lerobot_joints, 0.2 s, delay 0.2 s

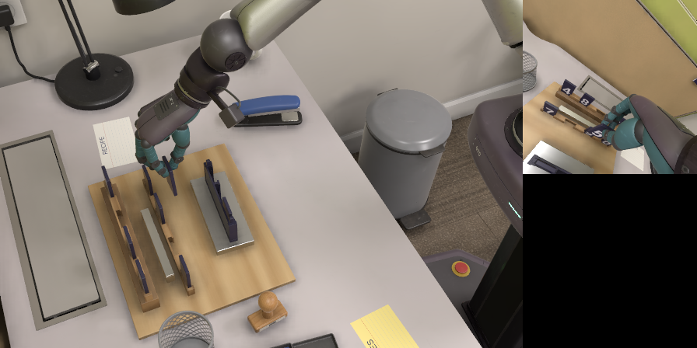R joints 53 53 45 89 -44 19 2, 633 -168 175, 1 -1 -100, 100 9 0, 1, tips 15 38 124, 24 54 126, 7 55 125, -10 41 57, -22 41 52. Torso joints 699. Base. Camera 674 536 1006, -17 -60 -78, -96 27 1
{"j1.pos": 52.7, "j2.pos": 52.7, "j3.pos": 45.2, "j4.pos": 89.4, "j5.pos": -44.5, "j6.pos": 19.0, "j7.pos": 1.8, "grip.pos": 1, "thumb_x.pos": 14.5, "thumb_y.pos": 38.4, "thumb_z.pos": 124.2, "index_x.pos": 24.3, "index_y.pos": 54.0, "index_z.pos": 126.0, "middle_x.pos": 6.6, "middle_y.pos": 55.5, "middle_z.pos": 124.9, "ring_x.pos": -9.7, "ring_y.pos": 41.0, "ring_z.pos": 57.3, "little_x.pos": -21.6, "little_y.pos": 41.1, "little_z.pos": 51.5, "t1.pos": 699.1, "forward.pos": 0.0, "left.pos": 0.0, "turn_left.pos": 0.0}

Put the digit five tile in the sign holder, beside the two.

{"j1.pos": 57.4, "j2.pos": 43.9, "j3.pos": 40.6, "j4.pos": 105.6, "j5.pos": -44.2, "j6.pos": 8.4, "j7.pos": 5.2, "grip.pos": 0, "thumb_x.pos": 16.5, "thumb_y.pos": 49.4, "thumb_z.pos": 120.2, "index_x.pos": 22.2, "index_y.pos": 47.0, "index_z.pos": 123.4, "middle_x.pos": 5.8, "middle_y.pos": 50.5, "middle_z.pos": 123.0, "ring_x.pos": -10.2, "ring_y.pos": 42.2, "ring_z.pos": 56.0, "little_x.pos": -21.4, "little_y.pos": 41.6, "little_z.pos": 50.9, "t1.pos": 699.1, "forward.pos": -0.1, "left.pos": 0.0, "turn_left.pos": 0.0}
